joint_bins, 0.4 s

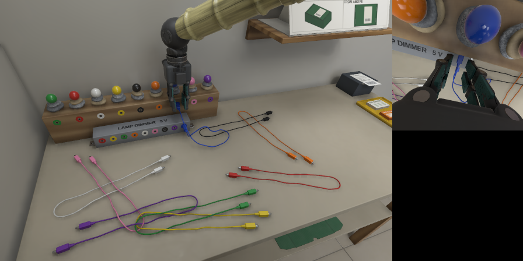R joints 127 40 21 77 -46 -64 38, 833 -505 917, -6 3 -100, -51 -86 0, 31. Torso joints 597. Base. Camera 371 -55 1351, 48 -58 -66, -75 -66 4

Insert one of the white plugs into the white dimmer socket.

148 110 107 165 132 158 231 114 128 128 128 128
